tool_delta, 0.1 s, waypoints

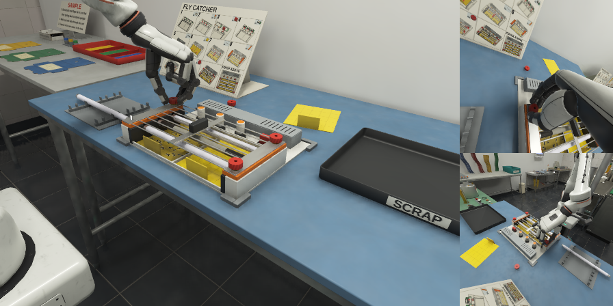R -150 297 807, 0 100 -2, 94 1 33, 19, tips 22 46 176, 33 86 177, 9 85 177, -15 60 80, -31 60 72. Base. Camera 380, 1 50 86, 100 -1 0

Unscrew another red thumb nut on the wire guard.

R498500500499501451486t499515496i499495498m500497499r500501499l501499500 B500500500
